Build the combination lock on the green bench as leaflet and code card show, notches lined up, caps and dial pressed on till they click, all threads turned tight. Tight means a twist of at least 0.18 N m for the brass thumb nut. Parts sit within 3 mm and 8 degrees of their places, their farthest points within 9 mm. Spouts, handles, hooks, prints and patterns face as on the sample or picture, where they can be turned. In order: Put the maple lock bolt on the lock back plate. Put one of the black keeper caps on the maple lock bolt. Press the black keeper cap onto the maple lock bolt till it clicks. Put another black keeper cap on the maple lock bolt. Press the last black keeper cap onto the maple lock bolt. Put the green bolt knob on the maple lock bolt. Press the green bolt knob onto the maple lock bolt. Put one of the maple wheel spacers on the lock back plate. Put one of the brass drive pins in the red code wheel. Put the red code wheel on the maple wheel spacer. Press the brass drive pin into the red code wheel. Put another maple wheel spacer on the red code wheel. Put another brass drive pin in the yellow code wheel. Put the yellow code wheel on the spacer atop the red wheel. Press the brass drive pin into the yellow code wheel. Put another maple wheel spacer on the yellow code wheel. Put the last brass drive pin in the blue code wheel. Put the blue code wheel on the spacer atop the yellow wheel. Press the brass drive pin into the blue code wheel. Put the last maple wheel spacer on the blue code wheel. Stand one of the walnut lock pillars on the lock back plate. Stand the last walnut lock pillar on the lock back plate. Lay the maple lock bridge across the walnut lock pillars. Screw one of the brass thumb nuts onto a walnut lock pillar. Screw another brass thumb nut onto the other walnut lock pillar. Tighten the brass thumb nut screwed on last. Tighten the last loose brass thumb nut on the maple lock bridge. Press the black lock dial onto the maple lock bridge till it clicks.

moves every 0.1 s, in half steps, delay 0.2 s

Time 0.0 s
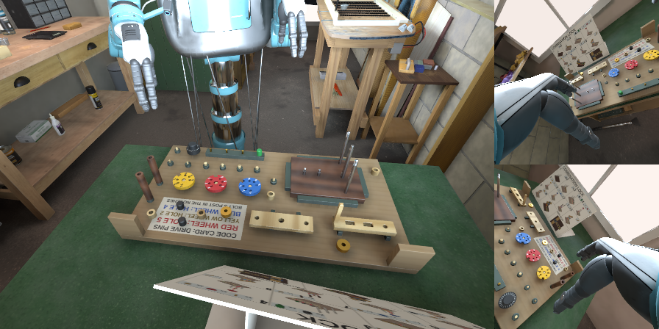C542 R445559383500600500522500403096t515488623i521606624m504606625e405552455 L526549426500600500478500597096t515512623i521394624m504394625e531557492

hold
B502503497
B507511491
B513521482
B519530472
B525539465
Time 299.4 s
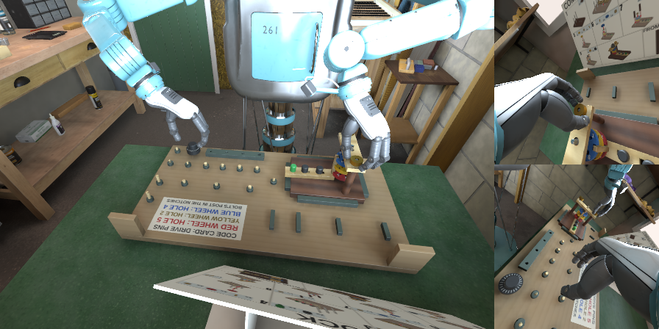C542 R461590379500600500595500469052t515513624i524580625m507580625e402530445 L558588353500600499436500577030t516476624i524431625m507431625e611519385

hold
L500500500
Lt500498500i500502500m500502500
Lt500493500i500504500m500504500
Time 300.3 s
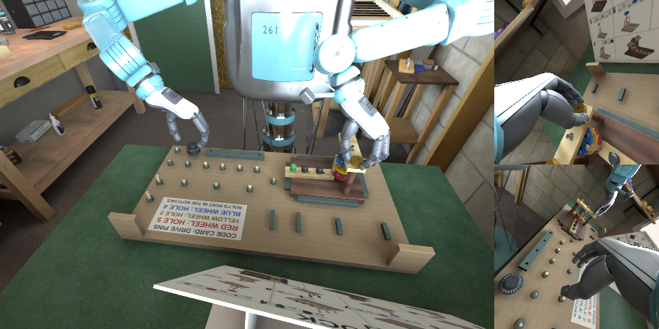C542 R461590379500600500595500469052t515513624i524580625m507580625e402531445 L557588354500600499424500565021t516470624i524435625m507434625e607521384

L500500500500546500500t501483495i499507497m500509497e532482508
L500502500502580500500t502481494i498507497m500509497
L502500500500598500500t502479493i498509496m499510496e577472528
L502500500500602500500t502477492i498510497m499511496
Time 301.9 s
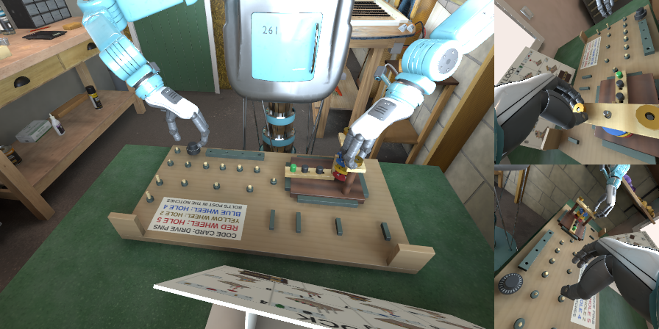C542 R461589379500600500595500469052t515513624i524580625m507580625e402530445 L558588354500600500586500551017t516469624i524438624m506436625e631501396

L499500496500544500500
L499500496500554500500
L499500496500576500500
L499500496500594500500e449542467
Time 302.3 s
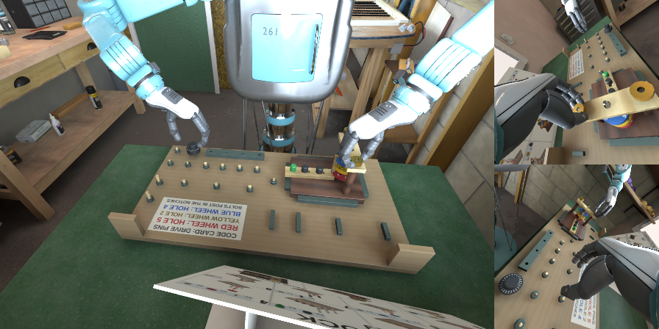C542 R461590379500600500595500469052t515513624i524580625m507580625e402531445 L558588354500600499597500522017t516469624i524438624m507437625e634510396

L497500496502600500500
L497500496502602500500
L497500496500604500500t500471487i498512496e402516458
L496500499500604500500
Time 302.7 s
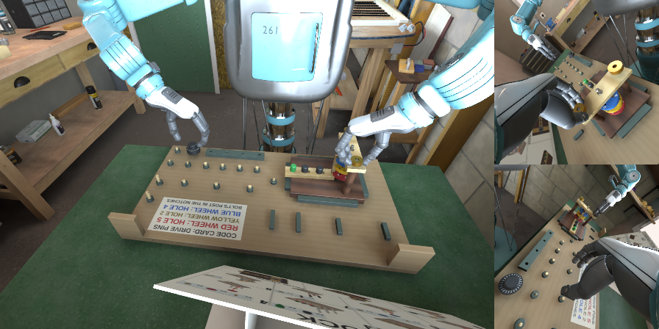C542 R461589379500600500595500469052t515513624i524580625m507580625e402530445 L558588354501600499592499461017t517469624i524438625m507437625e625518391

L496500499500604500500
L494500499502604498500e396502478
L494500499502604498500
L494498499500596498500
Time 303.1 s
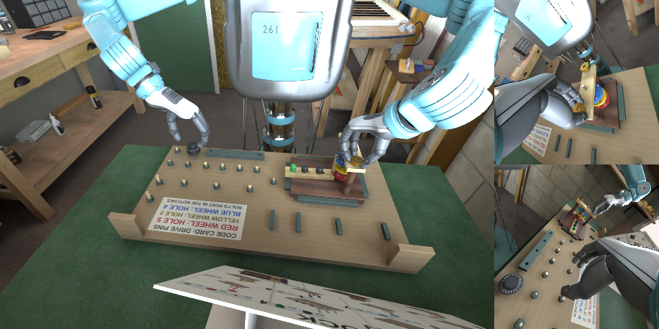C542 R461590379500600500595500469052t515513624i524580625m507580625e402530445 L558588353499600499540499409016t517468624i524437625m507436625e605521384

L494498501500584498500t499472488i498513495
L494498501500560498500e467488498
L494498501500530498500
hold
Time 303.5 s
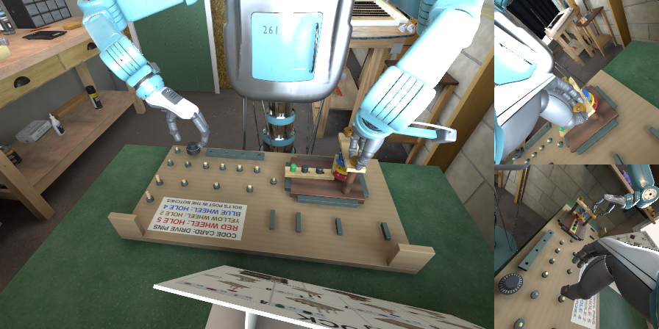C542 R461590379500600500595500469052t515513624i524580625m507580625e402530445 L558588353499600499473499404016t517468624i524437625m507436625e590521382

L496500503500502500500
hold
hold
Lt499484495i499507498m499509497
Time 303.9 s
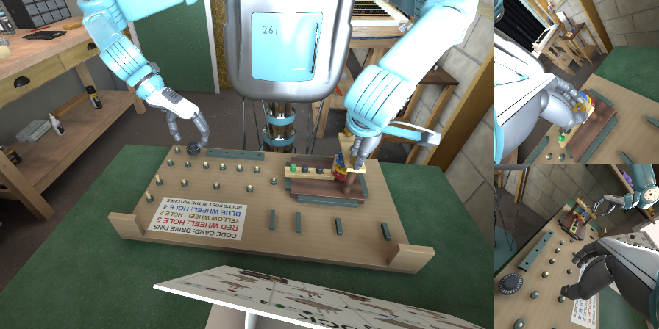C542 R461590379500600500595500469052t515513624i524580625m507580625e402530445 L558588353500600499460499408016t516468624i524438625m507436625e588520382

Lt500498500i500501500m500501500
Lt500501500i500499500m500499500
Lt500501500i500498500m500498500
Lt500501500i500498500m500498500
Lt499502500i500498500m500498500
Lt499504500i499497500m500497500
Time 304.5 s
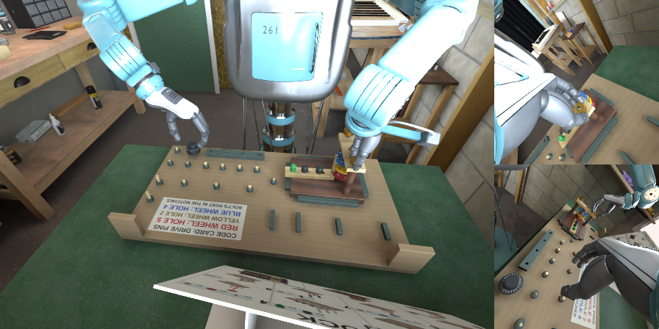C542 R461590379500600500595500469052t515513624i524580625m507580625e402530445 L558588353499600499460499408021t517470624i525435625m506434625e588519382

Lt499504499i499497500m500498500
Li500498500
Lt499502500i500499500
L500500500500486500500
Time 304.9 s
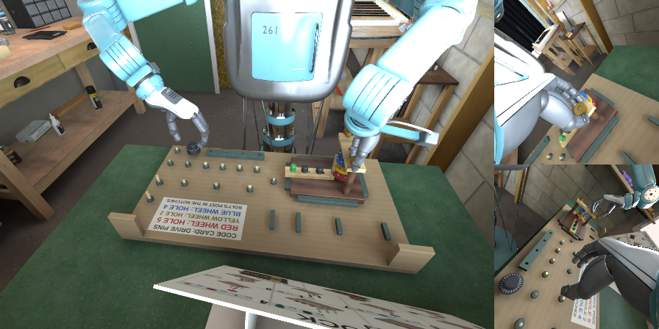C542 R461590379500600500595500469052t515513624i524580625m507580625e402530445 L557588353500600499460499408028t516474624i524432625m506431625e588520382

L500500500500458500500
L502500500500436500500
L502500500500428500500
L500500500500432500500e544500504
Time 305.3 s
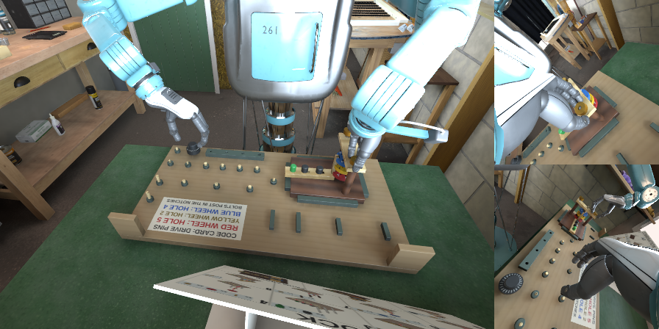C542 R461590379500600500595500469052t515513624i524580625m507580625e402530445 L557588353500600499479499402030t515476624i524431625m506431625e590520382

L500498500500442502500
L500498500500460502500
L500500500500480500500
hold
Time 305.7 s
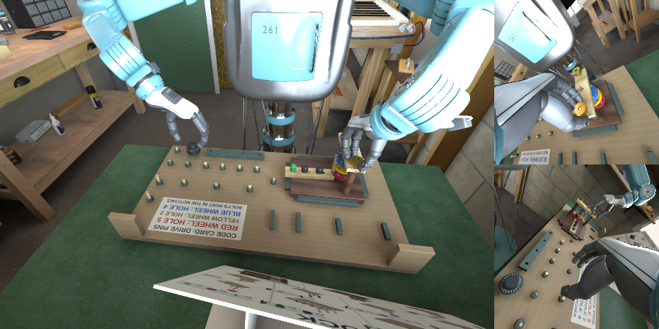C542 R461590379500600500595500469052t515513624i524580625m507580625e402530445 L558588353500600499521499402030t515476624i524431625m506431625e599521382

L500500500
hold
Lt500496500i500504500m500505500
hold
Lt500496500i500504500m500505500
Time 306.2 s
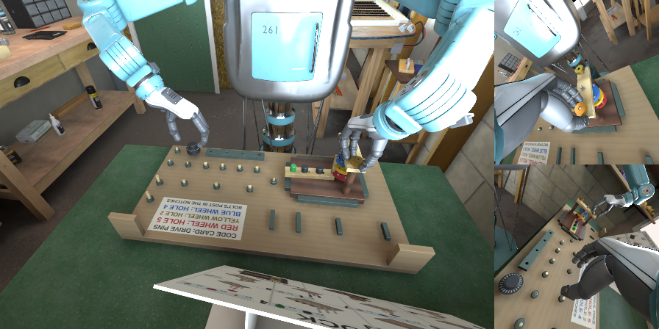C542 R461590379500600500595500469052t515513624i524580625m507580625e402530445 L558588353500600499530499405030t515476624i524431625m506431625e601521383

Lt500497500i500504500m500505500
Lt500501500i500502500m500505500
Lt500496499i499502499m500502499
Lt501482495i498508498m499508496
Lt502474491i498511496m499511494
Lt502476492
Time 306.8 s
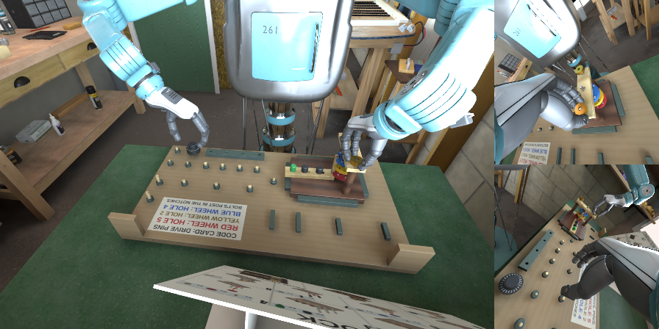C542 R461590379500600500595500469052t515513624i524580625m507580625e402530445 L558588354500600499530499405021t515473624i524436625m507437626e601521383

Lt503477492i498513496m500512495
hold
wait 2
L500500500500510500500
L500500500500518500500
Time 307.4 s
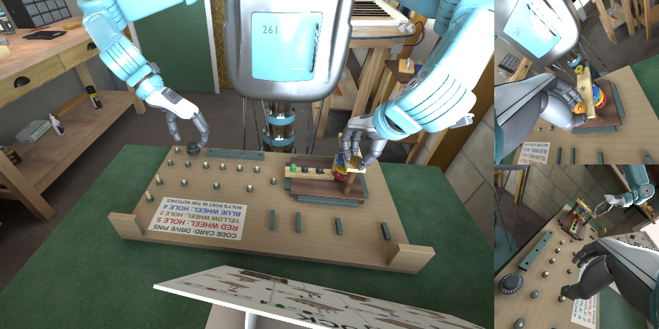C542 R461590379500600500595500469052t515513624i524580625m507580625e402530445 L558588353500600499530499405017t515470624i524437625m507438625e601521383

L500500500500522500500
L502500500500522500500
L502500500500522500500
L502500500500524500500
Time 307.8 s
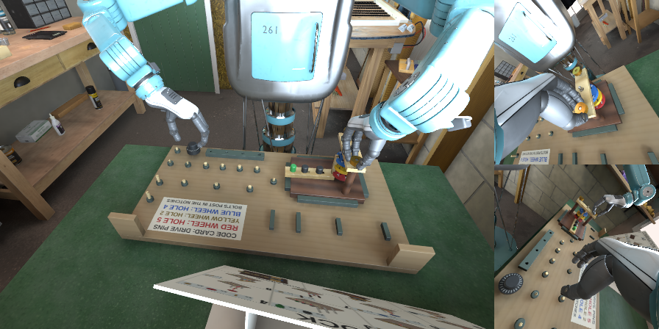C542 R461590379500600500595500469052t515513624i524580625m507580625e402530445 L557588353500600499519499402017t516470624i524437625m507439625e598522382

L502500500500524500500
L502500500500522500500t503475491i498513496
L502500500500522500500t503472489i498515495m499513494
L502500500500522500500t503469487i498517494m499515493e483492497
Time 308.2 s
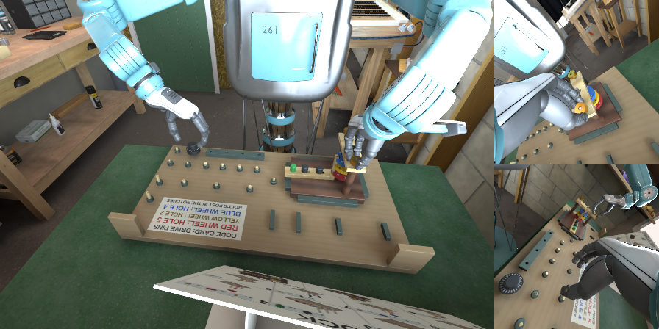C542 R461590379500600500595500469052t515513624i524580625m507580625e402530445 L557588354500600500505500400017t516470624i524437625m507439625e595522382

Lt504467486
L502500500500504498500
hold
L502500500500500500500
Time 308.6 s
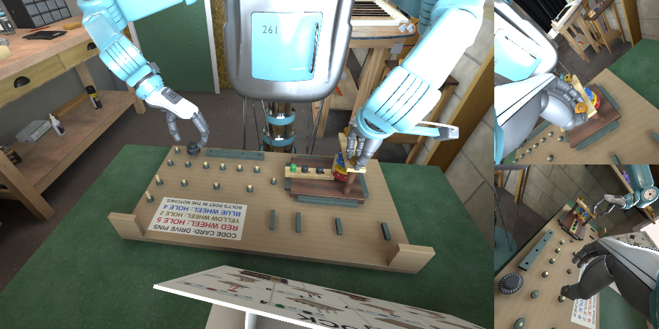C542 R461590379500600500595500469052t515513624i524580625m507580625e402530445 L557588354500600500489500401017t515469624i525437625m506439625e592521382

L502500500500502500500
L502500500500510500500
L502500500500518500500
L502500500500524500500
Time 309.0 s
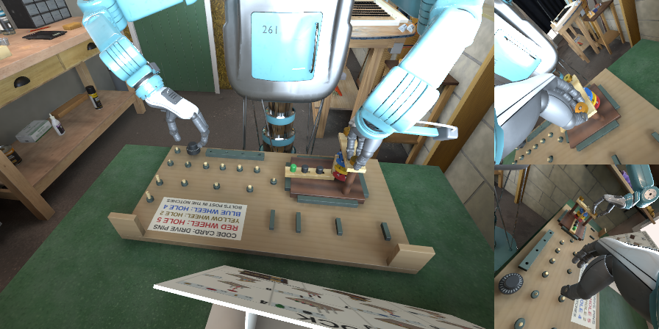C542 R461590379500600500595500469052t515513624i524580625m507580625e402530445 L557588354500600500488500401016t516469624i525437625m507439625e591521382

L502500500500524500500
L502500500500524500500i496518493
L502500498500524500500
L502500498500524500500
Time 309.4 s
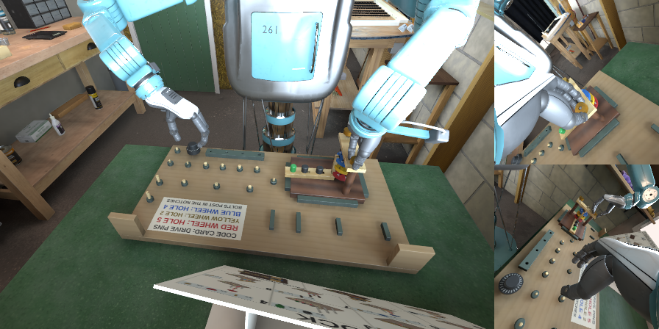C542 R461590379500600500595500469052t515513624i524580625m507580625e402530445 L557588354500600500472500404016t516469624i525437625m507439625e589521382

L502500498500526500500
L502500498500526500500
L502500498498522500500
L502500498498514500500
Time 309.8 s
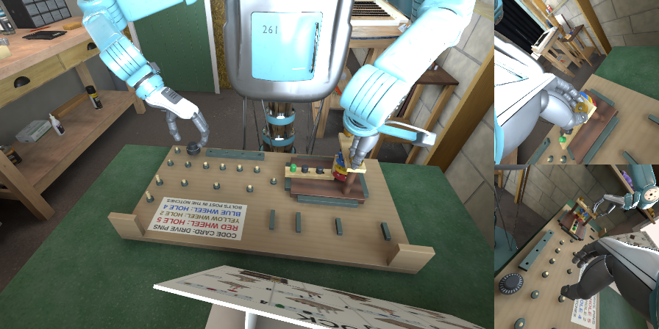C542 R461590379500600500595500469052t515513624i524580625m507580625e402530445 L557588354500600500456500410016t516469624i524437625m507439625e588520382

hold
hold
Lt503475490i497514495m499512495
Lt501491498i499505499m500504499
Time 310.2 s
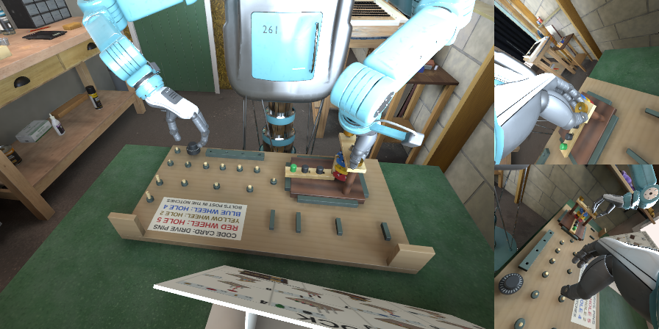C542 R461590379500600500595500469052t515513624i524580625m507580625e402530445 L557588354500600500446500416016t516469624i524437625m507439625e587520382

Lt500501500i500499500m500499500
Lt500501500
Lt500502500i500499500m500499500
Lt500502500i500498500m500498500
Lt500505500i500495500m500494500
Lt500507500i500492499m500491499
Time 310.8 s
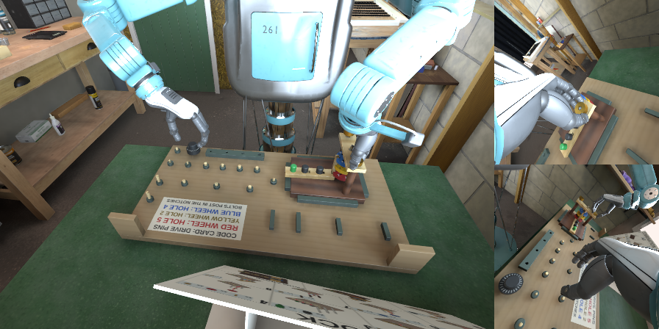C542 R461590379500600500595500469052t515513624i524580625m507580625e402530445 L558588354500600500446500416022t516472624i524434626m506436626e587520382

Li500495500m500492499
Lt500503500i500498500m500496500
hold
Lm500501500
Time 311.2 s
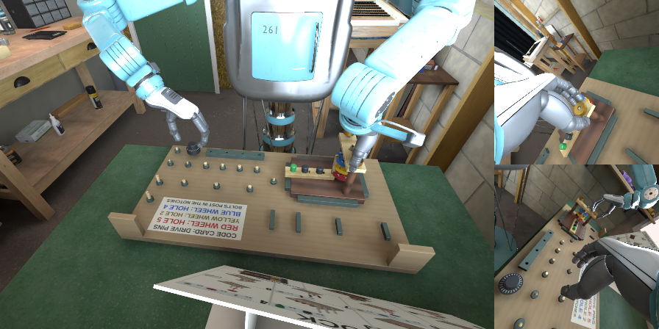C542 R461590379500600500595500469052t515513624i524580625m507580625e402530445 L558588353500600500446500416036t515478624i524427625m506427625e587520382

Lm500501500
L502500500500492500500
L502500502500480500500e506500499
L502500502500450500500
L500500500500422500500e527506501
L502500500500408500500
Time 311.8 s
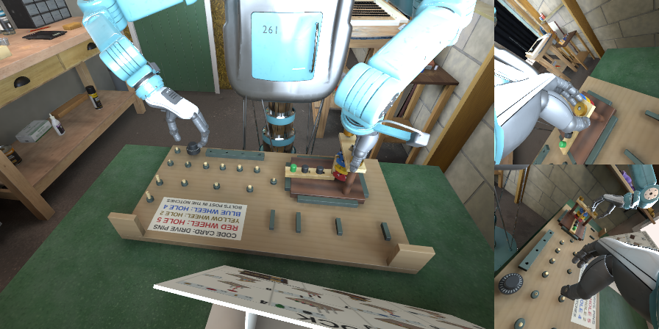C542 R461590379500600500595500469052t515513624i524580625m507580625e402530445 L558588353500600499452499412036t515479624i524428625m506428625e588520382

L502500500500406500500
L500500500500406502500e575502509
L500500500500406502500
L502500500500404502500
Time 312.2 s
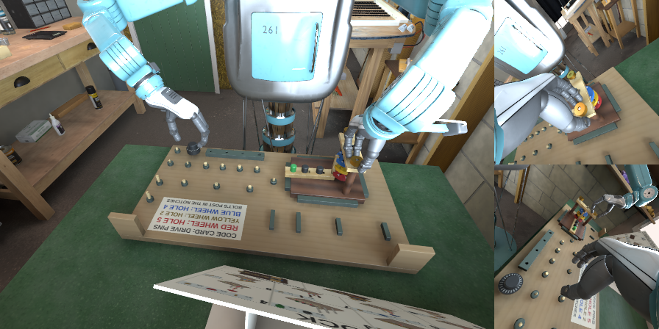C542 R461590379500600500595500469052t515513624i524580625m507580625e402530445 L558588353500600499504499400036t515479624i524428625m506428625e597521382

L502500502500406502500e591492527
L500500502500418502500
L500498502500436502500
L500500500500464500500
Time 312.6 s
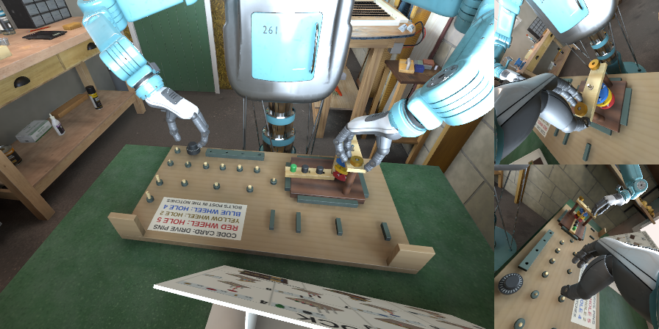C542 R461590379500600500595500469052t515513624i524580625m507580625e402530445 L558588353500600499567499426036t515479624i524428625m506428625e616521387

L500500500500486500500
hold
hold
Lt500498500i499503500m500503500
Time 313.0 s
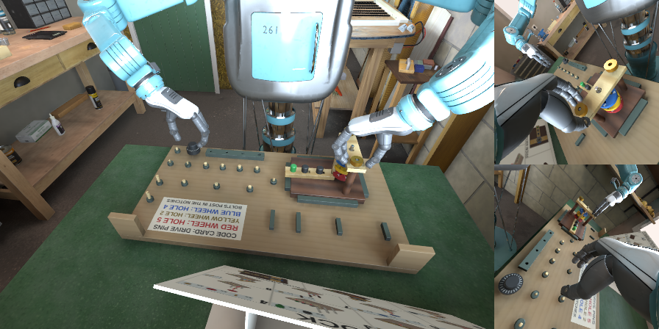C542 R461590379500600500595500469052t515513624i524580625m507580625e402530445 L558588354500600500591500458036t515479624i524428625m506428625e624519390

Lt500495500i499505500m500505500
Li500505500
Lt500496500i500505500m500505500
Lt500496500i500505500m500505500
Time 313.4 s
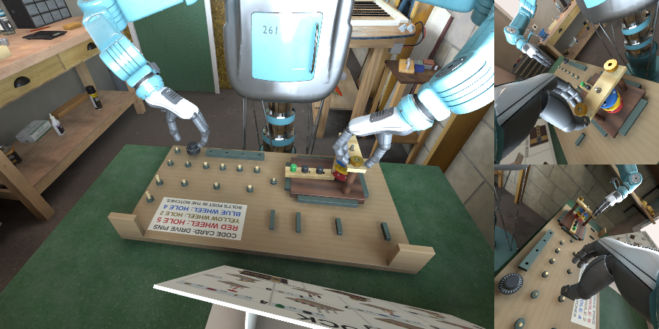C542 R461590379500600500595500469052t515513624i524580625m507580625e402530445 L558588354500600500591500458032t516477624i524430625m506430625e624519390

Li500505500m500505500
Lt499496500i500505500m500505500
Lt500495499i500503499m500503499
Lt501481494i498509497m499508496
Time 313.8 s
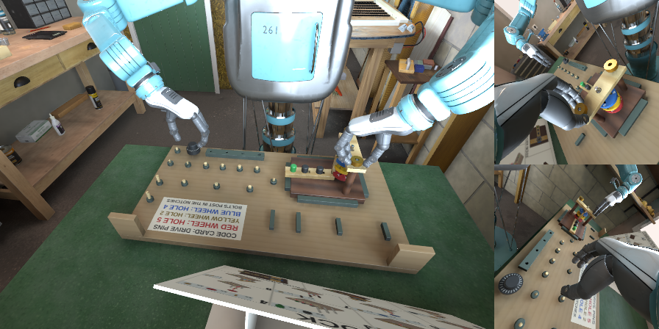C542 R461590379500600500595500469052t515513624i524580625m507580625e402530445 L558588354500600500591500458022t516473624i524436626m506436625e624519390

Lt503469487i497515494m499514493
Lt504466485i497517493m499515492
Lt504466485i497518493m499517492
Lt502470487i498517494m499515493
Lt501477492i499513496m500512496
Lt501473490i498514495m501513495
Lt501477492i498513496m501512495
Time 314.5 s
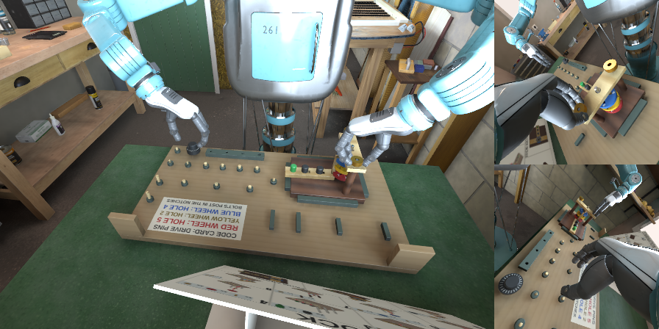C542 R461590379500600500595500469052t515513624i524580625m507580625e402530445 L558588354500600500591500458017t516470624i523438625m505438625e624520390

hold
L500500500500502500500t501471488i497515494m499514493
L500500500500512500500t502468486i497516493m498516492
L500500500500520500500t502466485i497517493
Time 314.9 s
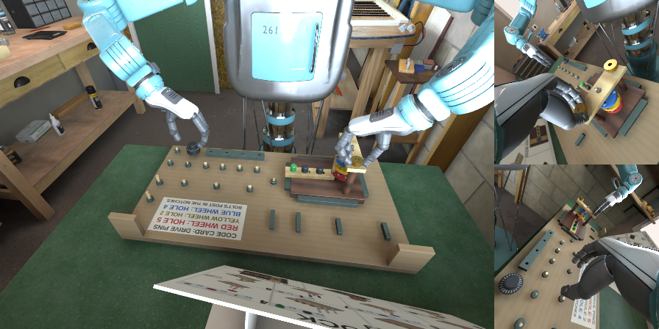C542 R461590379500600500595500469052t515513624i524580625m507580625e402530445 L558588354500600500591500458018t516470624i524438625m507438625e624519390

L500500498500524500500
L500500498500526500500
L500500498500526500500e473496487
L500500498500526500500
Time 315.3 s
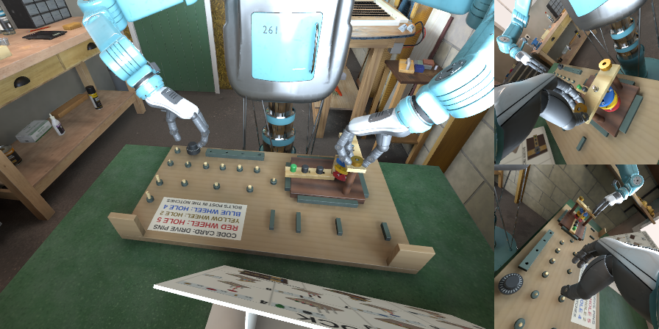C542 R461590379500600500595500469052t515513624i524580625m507580625e402530445 L558588354500600500584500445017t517470624i525438625m505438625e621520389

L500500498500526498500
L500500500500526500500
L500500500500526500500
L500500498500524500500
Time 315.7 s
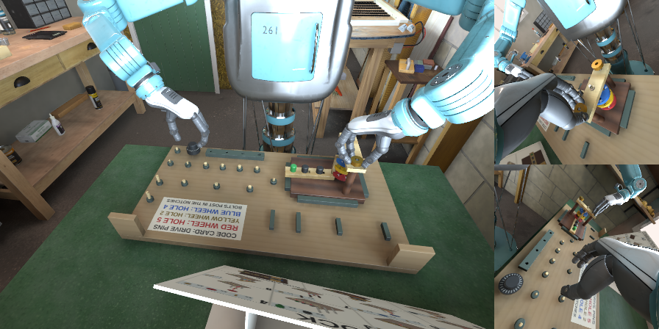C542 R461590379500600500595500469052t515513624i524580625m507580625e402531445 L558588354500600500572500430017t517470624i525438625m505438625e616520387

L498498498500516498500
hold
L500500500t500467485
hold
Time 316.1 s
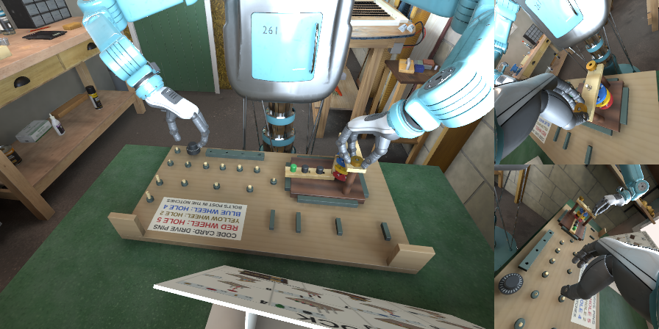C542 R461590379500600500595500469052t515513624i524580625m507580625e402530445 L558588354500600500562500421016t517470624i525438625m505438625e611521385

L500500500500502500500
L500500500500510500500
L500500500500518500500
L500500500500522500500
L500500500500524500500t499467485i496518493
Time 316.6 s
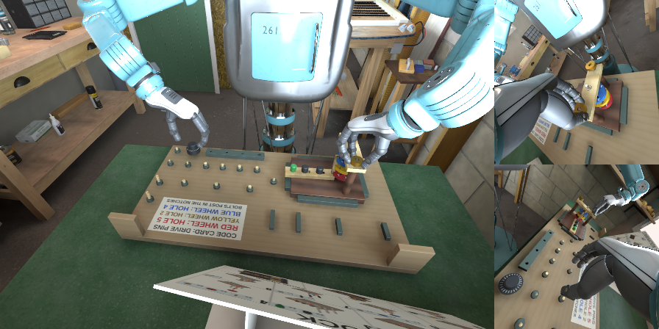C542 R461590379500600500595500469052t515513624i524580625m507580625e402530445 L558588354500600500559500419016t517470624i525438625m505438625e610521385

L500500500500524500500
L498500498500524500500
L498500498500524500500
L498500498500524500500t498468486
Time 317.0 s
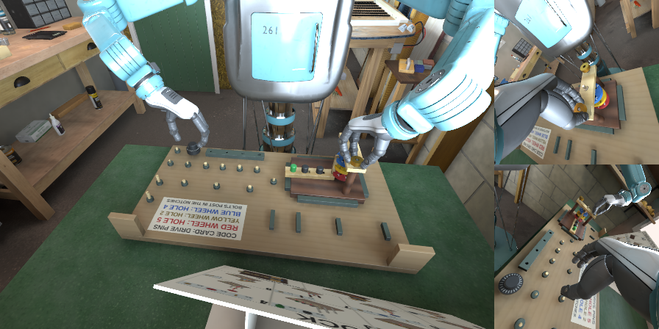C542 R461590379500600500595500469052t515513624i524580625m507580625e402530445 L558588354500600500545500411016t518469624i524438625m505438625e606522384

L498500500498524500500e479492496
L498500500498522500500
L500500500500514500500t497467486m501515493
L500500500
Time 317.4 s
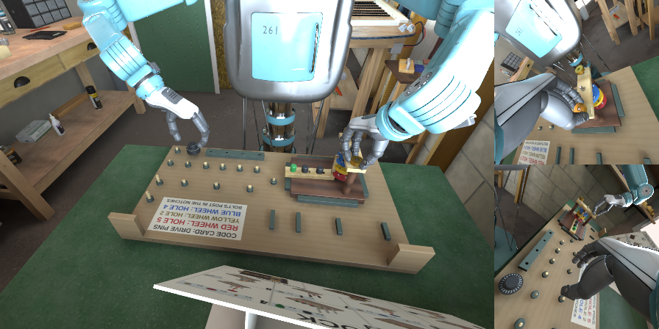C542 R461590379500600500595500469052t515513624i524580625m507580625e402530445 L558588353500600500530500405017t518470624i523437625m505439625e601522383

hold
hold
L502498500500510498500
L502500500500520498500
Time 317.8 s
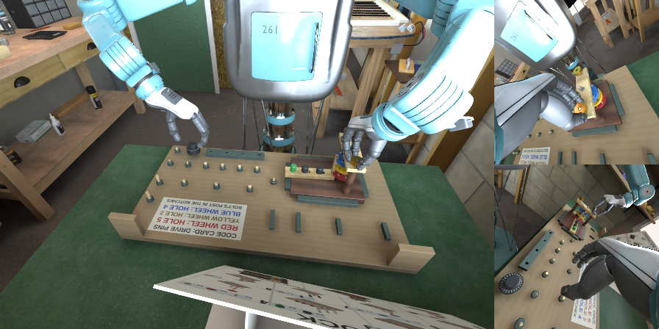C542 R461590379500600500595500469052t515513624i524580625m507580625e402530445 L558588353499600500524500403016t514469624i523437625m506440624e600521383

L502500500500524500500m500513494
L502498500500526500500
L502500500500526500500
L504500499500524500500
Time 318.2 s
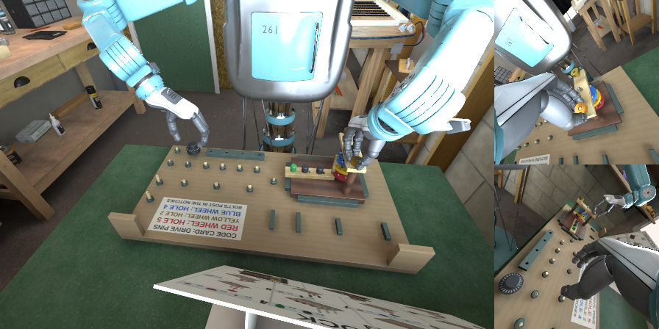C542 R461590379500600500595500469052t515513624i524580625m507580625e402530445 L558588353500600500516500401016t514469624i523437625m506440624e597522382

L504500499498524500500
L504500499498524498500
L504500499500516498500
hold
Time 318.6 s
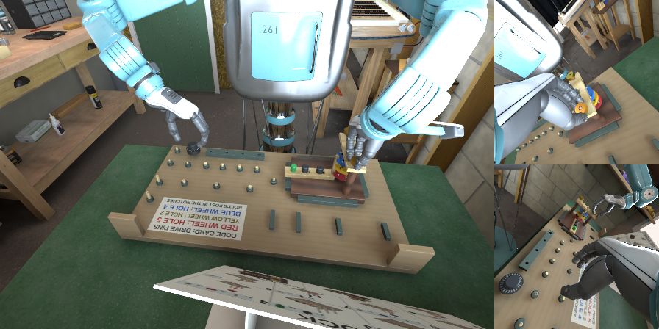C542 R461590379500600500595500469052t515513624i524580625m507580625e402530445 L557588354499600500498500400016t514469624i523437625m507440624e594522382

L504500497500502500500t502468485i497520492m498512494
hold
hold
hold
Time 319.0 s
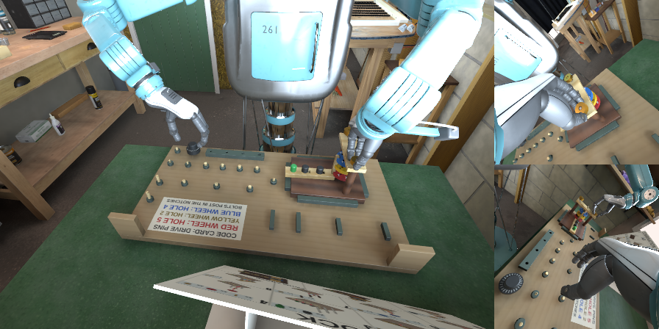C542 R461590379500600500595500469052t515513624i524580625m507580625e402530445 L557588354500600500490500401016t514469624i523437625m507440624e592522382

hold
Lt504468486m500513494
hold
hold
